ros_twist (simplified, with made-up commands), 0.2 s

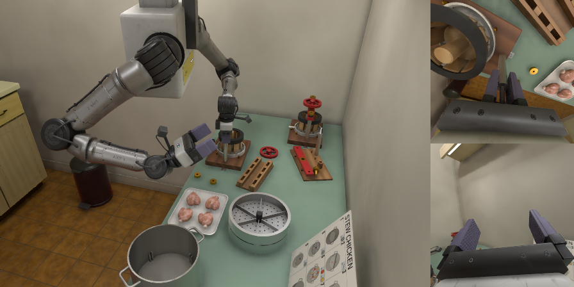R 199 -324 1256, 82 28 49, 28 -96 9, 94. L 222 123 973, 0 0 -100, 6 -100 0, 18. Base. Camera 308 -1129 1757, -9 84 -54, 99 11 0

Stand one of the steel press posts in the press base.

right_twist: {linear: {x: 0.000, y: 0.000, z: 0.000}, angular: {x: 0.00, y: 0.00, z: 0.00}}
right_gripper: {position: 0.094}
left_twist: {linear: {x: -0.003, y: 0.001, z: -0.025}, angular: {x: 0.00, y: 0.00, z: 0.00}}
left_gripper: {position: 0.000}
cmd_vel: {linear: {x: 0.000, y: 0.000}, angular: {z: 0.00}}
